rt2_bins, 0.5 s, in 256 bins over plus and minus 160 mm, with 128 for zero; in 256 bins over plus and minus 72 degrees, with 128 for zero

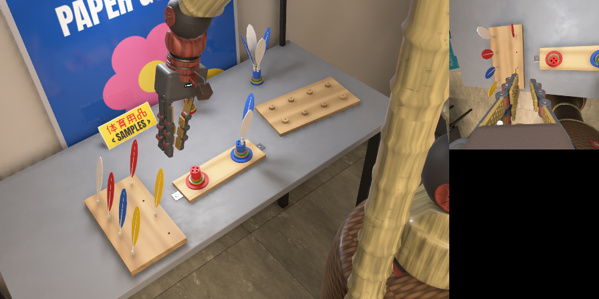R 454 345 201, -7 27 -96, 28 -92 -28, 22. Base. Camera -275 441 873, 69 -20 -70, -34 -94 -7

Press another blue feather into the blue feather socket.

0 102 209 115 128 128 128 213 128 128 128
